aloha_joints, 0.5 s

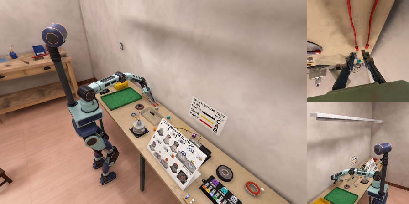R joints -14 83 1 40 -53 78 -57, 694 -53 48, 4 -78 -62, 100 5 -1, 30. Torso joints 395. Base. Camera -185 -1107 1048, 52 62 -59, 79 -62 5
[-0.241, 1.441, 0.024, 0.703, -0.927, 1.370, -1.003, 0.21, 0.395, 0.000, 0.000, 0.000]

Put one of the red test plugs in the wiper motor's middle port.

[-0.221, 1.494, 0.012, 0.674, -0.932, 1.333, -0.998, 0.21, 0.395, 0.000, 0.000, 0.000]
